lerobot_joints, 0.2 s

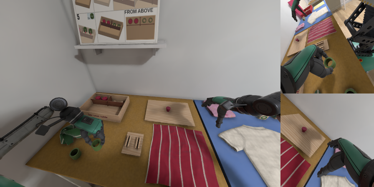R joints 35 45 -16 116 45 -78 18, 548 -224 129, 10 5 -99, 96 25 11, 96, tips 15 -12 123, 21 106 124, 4 106 125, -13 107 122, -28 104 102. L joints -11 59 21 124 99 -89 -50, 320 283 73, -18 -4 -98, -23 97 1, 21, tips 15 -22 124, 15 -71 125, 7 -44 69, -10 -40 61, -21 -40 55. Torso joints 208. Base. Head 14 26. Camera 164 22 493, 78 22 -58, 24 -97 -4
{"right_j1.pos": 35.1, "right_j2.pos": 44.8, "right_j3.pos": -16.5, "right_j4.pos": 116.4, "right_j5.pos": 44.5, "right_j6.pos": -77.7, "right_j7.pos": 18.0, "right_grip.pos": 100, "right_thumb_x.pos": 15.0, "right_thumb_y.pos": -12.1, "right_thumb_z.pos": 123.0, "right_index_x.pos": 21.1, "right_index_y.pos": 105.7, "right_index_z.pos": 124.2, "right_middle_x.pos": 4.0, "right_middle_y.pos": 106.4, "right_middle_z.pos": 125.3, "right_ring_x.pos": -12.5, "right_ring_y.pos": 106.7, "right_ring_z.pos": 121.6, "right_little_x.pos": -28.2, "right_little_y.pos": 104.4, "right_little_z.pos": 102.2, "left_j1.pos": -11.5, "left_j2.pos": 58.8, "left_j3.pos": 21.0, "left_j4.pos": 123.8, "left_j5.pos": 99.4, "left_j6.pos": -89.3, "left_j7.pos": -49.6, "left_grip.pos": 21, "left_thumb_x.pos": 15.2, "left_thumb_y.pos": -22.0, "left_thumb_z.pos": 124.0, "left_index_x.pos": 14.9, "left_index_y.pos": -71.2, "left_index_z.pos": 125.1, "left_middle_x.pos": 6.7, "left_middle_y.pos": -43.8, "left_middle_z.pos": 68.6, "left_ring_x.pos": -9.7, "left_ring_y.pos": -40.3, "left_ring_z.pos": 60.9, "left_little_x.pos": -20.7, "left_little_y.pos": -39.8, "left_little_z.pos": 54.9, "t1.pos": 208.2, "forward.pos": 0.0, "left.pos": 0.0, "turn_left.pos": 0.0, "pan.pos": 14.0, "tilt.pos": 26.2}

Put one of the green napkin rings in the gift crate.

{"right_j1.pos": 35.4, "right_j2.pos": 44.8, "right_j3.pos": -16.5, "right_j4.pos": 116.4, "right_j5.pos": 44.6, "right_j6.pos": -77.9, "right_j7.pos": 18.1, "right_grip.pos": 100, "right_thumb_x.pos": 14.9, "right_thumb_y.pos": -12.0, "right_thumb_z.pos": 123.1, "right_index_x.pos": 21.1, "right_index_y.pos": 105.6, "right_index_z.pos": 124.3, "right_middle_x.pos": 3.9, "right_middle_y.pos": 106.3, "right_middle_z.pos": 125.3, "right_ring_x.pos": -12.6, "right_ring_y.pos": 106.7, "right_ring_z.pos": 121.6, "right_little_x.pos": -28.2, "right_little_y.pos": 104.3, "right_little_z.pos": 102.2, "left_j1.pos": -7.8, "left_j2.pos": 62.2, "left_j3.pos": 23.0, "left_j4.pos": 122.7, "left_j5.pos": 102.0, "left_j6.pos": -87.4, "left_j7.pos": -40.9, "left_grip.pos": 6, "left_thumb_x.pos": 15.6, "left_thumb_y.pos": -32.6, "left_thumb_z.pos": 121.7, "left_index_x.pos": 16.1, "left_index_y.pos": -60.7, "left_index_z.pos": 122.7, "left_middle_x.pos": 6.7, "left_middle_y.pos": -43.8, "left_middle_z.pos": 66.4, "left_ring_x.pos": -9.7, "left_ring_y.pos": -40.3, "left_ring_z.pos": 58.7, "left_little_x.pos": -20.7, "left_little_y.pos": -39.8, "left_little_z.pos": 52.9, "t1.pos": 206.9, "forward.pos": 0.0, "left.pos": 0.0, "turn_left.pos": 0.0, "pan.pos": 14.1, "tilt.pos": 26.2}
